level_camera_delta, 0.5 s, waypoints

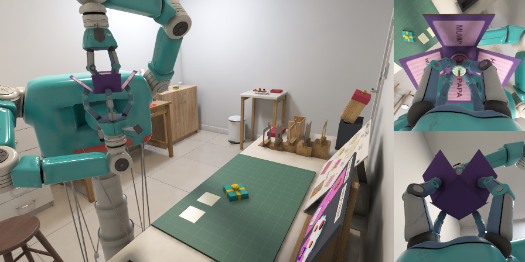R -248 99 645, 0 -100 0, -39 0 92, 86, tips 0 -50 123, 50 0 123, 0 50 123, -50 0 123. L -247 70 646, 1 100 0, -38 0 -92, 21, tips 0 17 123, 17 0 123, 0 -18 123, -17 0 123. Camera 579, -1 33 94, 100 4 0

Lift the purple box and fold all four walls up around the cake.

R500498500500500500499t500501500i500500501m500500501r500500501 L500512500500500500485t500495498i491500496m501508497r508501497
